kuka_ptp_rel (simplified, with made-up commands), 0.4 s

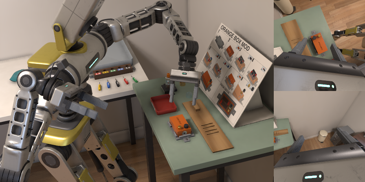R joints 3 67 70 140 -92 99 3, 310 -381 1252, 93 3 -37, 18 -90 39, 110. L joints 99 50 -105 108 -65 55 -43, 422 99 975, -2 -53 -85, -100 3 0, 80. Torso joints 417. Base. Camera 772 -1229 1910, -32 78 -54, 94 32 -9

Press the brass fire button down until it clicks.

R: PTP_REL {A1 0.02, A2 0.14, A3 -0.02, A4 0.01, A5 0.04, A6 -0.02, A7 0.13}
L: PTP_REL {A1 -1.13, A2 2.41, A3 0.84, A4 0.44, A5 1.38, A6 -1.06, A7 -2.48}
